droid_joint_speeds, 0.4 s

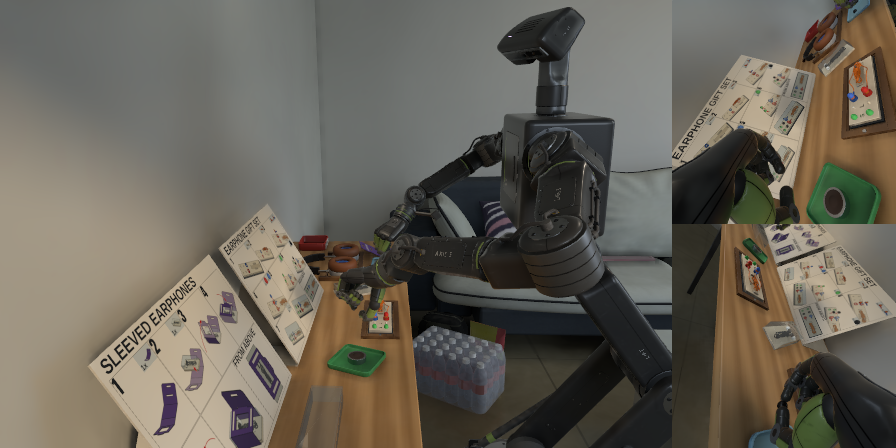R joints 18 80 -49 105 107 -25 -62, 401 -338 43, 21 0 -98, 54 83 12, 0, tips 18 35 106, 19 57 108, 7 44 69, -10 41 61, -21 40 55. L joints 40 73 -65 123 41 -30 12, 436 221 110, 34 0 -94, -62 76 -22, 7, tips 18 -31 107, 18 -63 108, 6 -43 74, -10 -40 66, -21 -40 59. Torso joints 424. Base. Camera 311 1217 567, 15 -96 -25, -99 -15 -3

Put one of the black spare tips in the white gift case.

[0.20, 0.04, -0.33, 0.41, -1.69, 0.35, 1.82, 1.00, 0.000, 0.000, 0.000, 0.000, 0.000, 0.000, 0.000, 0.000, 0.000, 0.000, 0.000, 0.000, 0.000, 0.000, 0.000, 0.00, 0.00, 0.00, 0.00, 0.00, 0.00, 0.00, 0.93, 0.000, 0.000, 0.000, 0.000, 0.000, 0.000, 0.000, 0.000, 0.000, 0.000, 0.000, 0.000, 0.000, 0.000, 0.000, 0.001, 0.000, 0.000, 0.000]
